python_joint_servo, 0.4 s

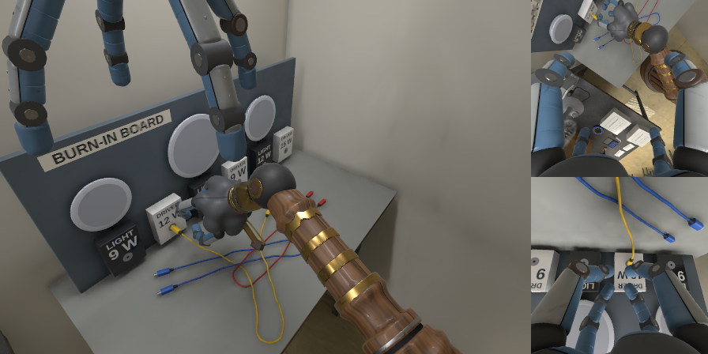R joints -78 65 79 93 -45 -58 -71, 821 162 110, 72 16 -68, 32 79 52, 33, tips 0 -27 179, 27 0 179, 0 26 179, -27 0 179. L joints 56 117 -67 95 -60 108 -41, 618 279 501, 0 0 -100, 0 -100 0, 195, tips 0 110 179, 110 0 179, 0 -110 179, -110 0 179. Torso joints 247. Camera 347 397 616, 57 -55 -60, -68 -73 2
right.servo_j([-1.359, 1.131, 1.377, 1.623, -0.789, -1.006, -1.243])
right.gripper.move(0.033)
right.move_thumb(0.000, -0.027, 0.179)
right.move_index(0.027, 0.000, 0.179)
right.move_middle(0.000, 0.026, 0.179)
right.move_ring(-0.027, 0.000, 0.179)
left.servo_j([0.973, 2.037, -1.174, 1.650, -1.050, 1.884, -0.714])
left.gripper.move(0.195)
left.move_thumb(0.000, 0.110, 0.179)
left.move_index(0.110, 0.000, 0.179)
left.move_middle(0.000, -0.110, 0.179)
left.move_ring(-0.110, 0.000, 0.179)
torso.move(0.247)

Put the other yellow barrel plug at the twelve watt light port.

right.servo_j([-1.365, 1.191, 1.399, 1.608, -1.068, -0.981, -0.959])
right.gripper.move(0.034)
right.move_middle(0.000, 0.027, 0.178)
right.move_ring(-0.026, 0.001, 0.178)
left.servo_j([0.973, 2.037, -1.174, 1.649, -1.050, 1.885, -0.714])
